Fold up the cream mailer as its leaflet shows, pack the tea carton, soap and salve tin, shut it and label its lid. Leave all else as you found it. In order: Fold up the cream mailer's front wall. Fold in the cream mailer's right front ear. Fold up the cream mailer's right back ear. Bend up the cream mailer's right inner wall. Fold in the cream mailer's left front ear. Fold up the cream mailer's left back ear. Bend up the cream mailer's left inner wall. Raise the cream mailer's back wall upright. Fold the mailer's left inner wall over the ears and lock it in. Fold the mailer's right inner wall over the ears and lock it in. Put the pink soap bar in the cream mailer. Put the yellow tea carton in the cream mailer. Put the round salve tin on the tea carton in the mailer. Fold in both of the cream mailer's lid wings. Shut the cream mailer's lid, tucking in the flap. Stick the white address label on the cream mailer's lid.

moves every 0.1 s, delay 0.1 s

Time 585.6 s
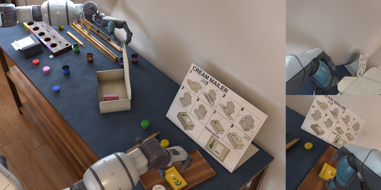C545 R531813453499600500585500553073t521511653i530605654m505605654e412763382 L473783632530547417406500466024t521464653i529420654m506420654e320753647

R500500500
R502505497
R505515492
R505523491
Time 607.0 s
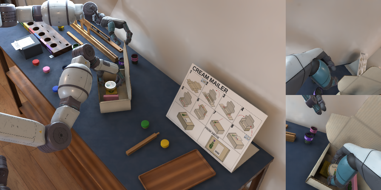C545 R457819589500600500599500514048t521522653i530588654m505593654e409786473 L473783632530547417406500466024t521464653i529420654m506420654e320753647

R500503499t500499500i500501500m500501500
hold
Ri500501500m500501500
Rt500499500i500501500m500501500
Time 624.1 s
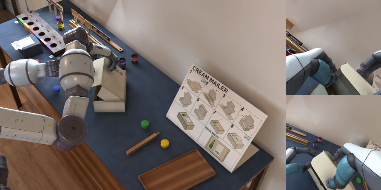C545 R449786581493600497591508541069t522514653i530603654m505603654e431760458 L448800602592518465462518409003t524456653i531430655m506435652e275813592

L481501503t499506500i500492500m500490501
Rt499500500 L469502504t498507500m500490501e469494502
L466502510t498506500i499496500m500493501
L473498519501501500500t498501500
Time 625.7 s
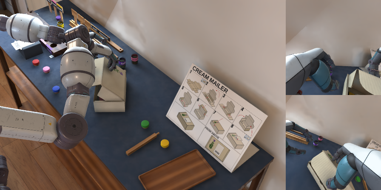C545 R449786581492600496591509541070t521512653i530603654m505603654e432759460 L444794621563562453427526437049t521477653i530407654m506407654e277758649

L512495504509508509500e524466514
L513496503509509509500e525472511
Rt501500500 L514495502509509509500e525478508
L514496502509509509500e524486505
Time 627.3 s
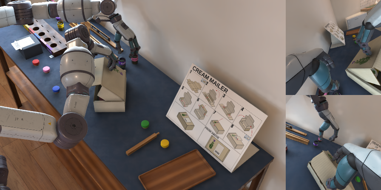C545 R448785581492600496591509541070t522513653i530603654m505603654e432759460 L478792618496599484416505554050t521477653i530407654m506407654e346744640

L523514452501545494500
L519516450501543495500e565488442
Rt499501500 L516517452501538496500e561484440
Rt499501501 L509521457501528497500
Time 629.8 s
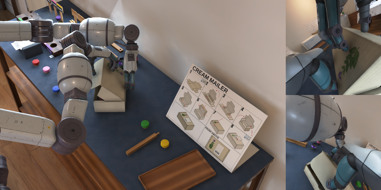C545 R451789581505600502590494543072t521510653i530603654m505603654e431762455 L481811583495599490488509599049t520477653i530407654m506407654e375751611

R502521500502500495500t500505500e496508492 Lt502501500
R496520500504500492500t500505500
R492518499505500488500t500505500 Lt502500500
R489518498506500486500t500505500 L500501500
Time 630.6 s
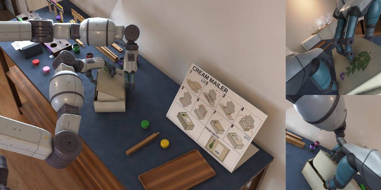C545 R448801580528595514586469541071t522513653i530606654m505603654e426772448 L481812583494599490488509599050t521478653i530407654m506407654e376751611

hold
R501502500 Lt503499500
R504503500i500496501 L499501500
R507503500499499501500 L498501500
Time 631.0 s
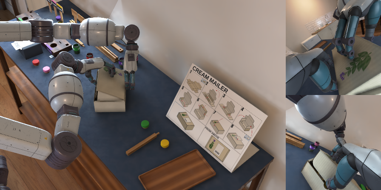C545 R448801580529595514585468541070t522513653i530605654m505603654e425772447 L481811583494599490488509599050t521478654i530407654m506407654e376751610

R509503501497499505500i499496500e505493502
R509504502495499510500e506490507
R503505503495500512500t499504499e504493509
R497506502495500510500
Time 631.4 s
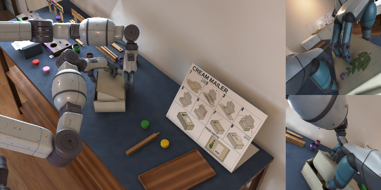C545 R451802581521597511587476543071t522511654i529603654m505603654e427770448 L481811583494599490488509599050t521478653i530407654m506407654e375751611

R495506501496500507500t498505499i501497500 Lt504499500
hold
Rt498506500i502495500m501499500 Li500500501
R500503501499499501500i502494500m501498500
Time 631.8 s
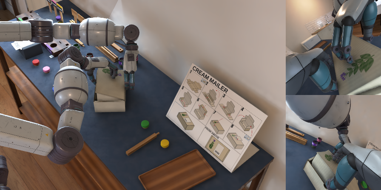C545 R450802581515599507589483543073t522511653i528605654m505605655e427769451 L481812583494599490488509599051t521478653i530407654m506407654e375751611

Rt498507500
R499504501499499502500i502493500 Li500500499
R498507501496498508500m500498500 Lt503498499
R496510502493498514500t497508500
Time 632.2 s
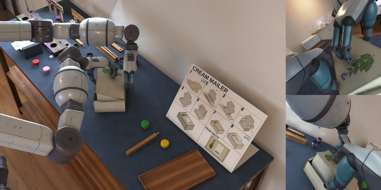C545 R449803581514599507589484543073t522511653i529605654m506604655e427769451 L481812583494599490488509599051t522478653i530407655m506407654e375751611

R495509503492498517500i502493501
R494510503491498518500t498506500i501495501m500498500e503493517 L501499501t501498500i500501500m500501500
R493509502490498519500t500506500i500496500 L502489503t500496501i500505501m500505501e501492505
R492505501491499518500t502497500i499501499 L505477505t498493501i500508501m500508501
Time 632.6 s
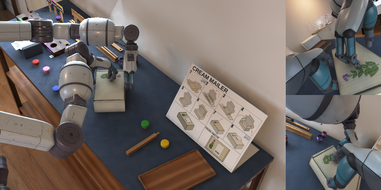C545 R447806581493600497589508544065t520516653i531602655m506603655e427768456 L481811583494599490488510599048t523476653i530407654m506407654e375752611

R492505500494499512500 L506470506t498491500i500510500m500510500
L505473506t499496500i500506500m500506500
L506472507t500496500i500504500m500504500
Rt500499500i500494501 L507473507t500501500m500501500
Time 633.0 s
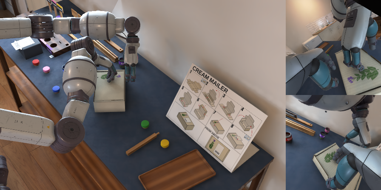C545 R445805581482598491588520544071t522513653i529607654m506603655e428766460 L483800586494599490488509599031t521468653i530417655m506417655e377746613

R497508500498500503500 L505484504t501494499i500506499m500503499
Ri501493501 L502494502t500499500i500501500m500501500
Ri501492501 Lt500498500i500501500m500501500
Li500498500m500499500
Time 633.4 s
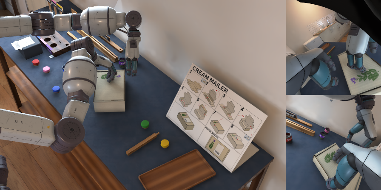C545 R445805581482598492588520544071t521513653i529607654m506603655e428766460 L484794587494599490488509599025t522465653i530421655m506419655e378742613

R497505500t500502500i501495500m500498500 L501498501
R497488499t500505500i501494500m500495500 L501487503499497500500
R497466499t500509500i500492500m500492500 L502474505499493499500
R499447501t500510500i500492500m500490500e513472508 L501467510500487498500e483491523
R499448501t500510500i500491500m500489500e519459505 L500468513500483498500e477493528
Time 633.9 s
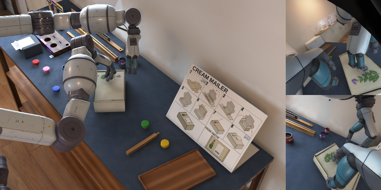C545 R444799581480598491587522544061t522518653i530600655m506598655e429764461 L485789588495599489483510598026t522465653i530419655m506419654e377742615

R499467500t500509500i500490500m500489500e515467501 L500472518499477498500e471498531
R500488500t500509500i500489500m500489500 L502474520498474497500e467501532
Rt500509500i500489500m500489500 L503475522499472496500
Rt500510500i500489500m500495500 L503476520499473496500
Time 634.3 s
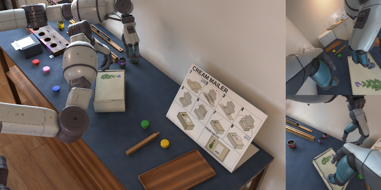C545 R444785581480597490587522544035t522529653i530587655m506583655e434752462 L485777594501599488456511589026t522465653i530419655m506419654e366739627

Rt500508500i500495500m500495500 L501484513499482497500
Rt500503500i500495500 L500493505
Ri500498500m500499500
Rt500504499i500495499m500498499
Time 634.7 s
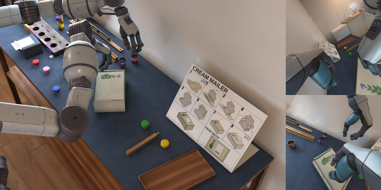C545 R444785581480597490587523543017t522539653i530577655m506576655e434752463 L486770600508599489435514575026t522465653i530419655m506419654e357739634

Rt500501500i500499500m500500499
Rt500502500i500498500m500499500
Rt499500500i500501500m500501500
R499500500 L499501500
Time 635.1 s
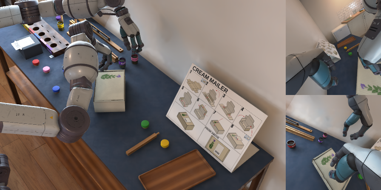C545 R444785581480597490587523543014t522541653i530574655m506575654e434752463 L486770600508599488435514575026t522465653i530419655m506419654e357739634

hold
hold
hold
B499500500
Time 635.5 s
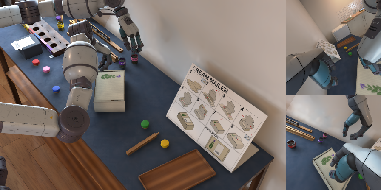C545 R444785581480597490587523543014t521541653i530575654m506576654e434752463 L486771600508599488435514575026t522465653i530419655m506419654e357739634

B491498500
B478495500
B462492500
B450489500
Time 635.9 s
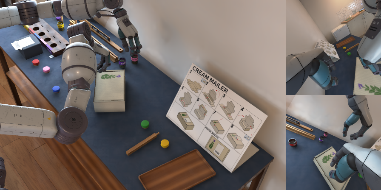C545 R441786579479597489587524543014t521541653i530575654m506576654e431752461 L483772598508599488435514575026t522465653i530419655m506419654e354739632

B443488500
B444488501
B451490501
B463492500
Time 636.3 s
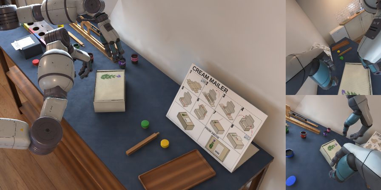C545 R419784566480597490587522544014t521541653i530575654m506576654e413752449 L461769584509599489435514575026t522465653i530419655m506419654e335739621

B479495500
hold
R504503502
hold
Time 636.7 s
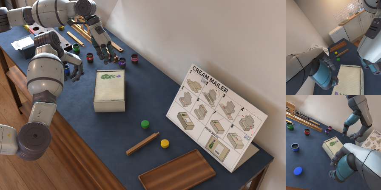C545 R413784561480597490587522544014t521541653i530575654m506576654e404752443 L454770580509599489435514575026t522465653i530419655m506419654e325739615

hold
hold
L498497499500500500500
hold
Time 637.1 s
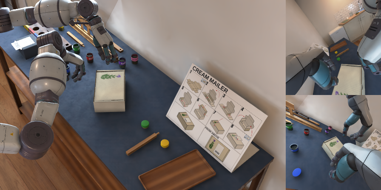C545 R414785562480597490587523544014t521541653i530575654m506576654e404752444 L455770581508599488435514575026t522465653i530419655m506419654e326739615

hold
hold
L500500500
R500498499 L500500505500499500500
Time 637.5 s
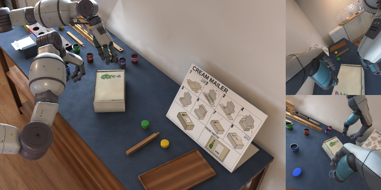C545 R414785562480597490587523544014t521541653i530575654m506576654e404752443 L456771581508599488435514575026t522465653i530419655m506419654e326739615

R503491498500499500500 L506507529500491499500
R508485496501498499500 L513515558500483498500
R515487494501496498500 L516520575499478498500
R522495491502493498500 L516521577499478497500e493500505
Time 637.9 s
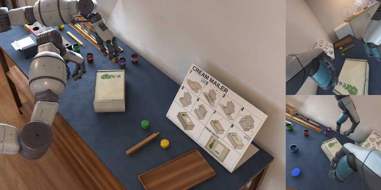C545 R416781561481598490586522546014t521541653i530575654m506576654e405751443 L459774596511599489425515564026t522465653i530419655m506419654e325740616

R530503486502491498500 L513520573500478497500
R535507482503490497500 L508518568501478497500
R537510481504490496500 L495515556501480496500
R537511481504490496500e502500470 L481513544501482496500
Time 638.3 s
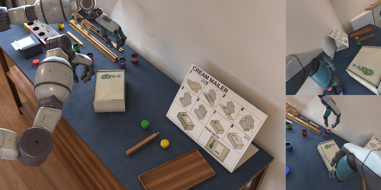C545 R428782556486599491581517557014t521541653i530575654m506576654e407750435 L464781624517598492410519539026t522465653i530419655m506419654e323740617

R537511482503489497500 L465509529502485495500
R537510482503489497500 L452506517502487495500e432504532
R536511482504489496500 L444505509501488495500e425499531
R536512481504489496500 L442504505501489496500
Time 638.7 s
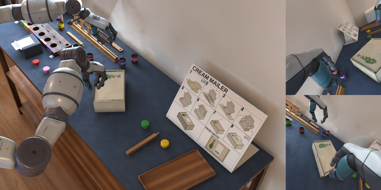C545 R444787549491599493571511569014t521541653i530575654m506576654e407750424 L449785635524597499405524519026t522465653i530419655m506419654e303743627

R537513481504489496500 L442505503501489496500
R538513481504490497500 L442506503500489496500
R538511482504490496500 L442505504500489496500
R536510483503490496500 L442504505500489496500
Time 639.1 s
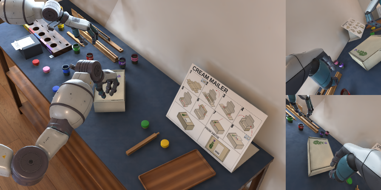C545 R460792541497600498560504580014t521541653i530575654m506576654e406751416 L425787637530595504405530504026t522465653i530419655m506419654e273740636

R522507489502493497500 L442505504500490496500
R508503496 L442506504500490497500
R500500500 L442506504501489497500
L442505504501489496500
